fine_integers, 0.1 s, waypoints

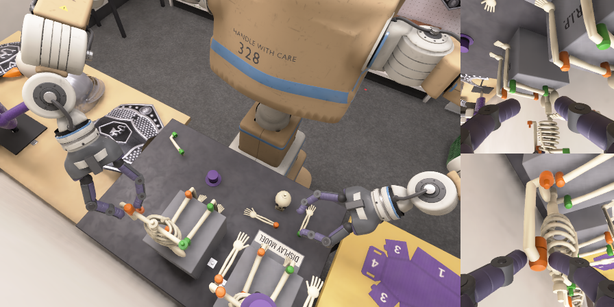R 562 -69 328, 23 51 -83, -90 43 2, 19, tips 0 -18 146, 0 18 147. L 379 240 252, 40 -65 -64, 85 53 0, 31, tips 0 24 146, 0 -23 146. Base. Camera 610 195 832, -43 -27 -86, -52 85 0
56228,-6914,32801,-13861,22182,4406,1897,0,-1760,14591,0,1797,14655,37889,24002,25162,11267,20369,-5310,3082,0,2406,14583,0,-2336,14615,0,0,0

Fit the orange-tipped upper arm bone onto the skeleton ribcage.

56227,-6906,32794,-13712,22261,4358,3007,0,-2267,14599,0,2297,14655,37889,24002,25158,11255,20384,-5316,3170,0,2391,14580,0,-2390,14613,-10,75,8
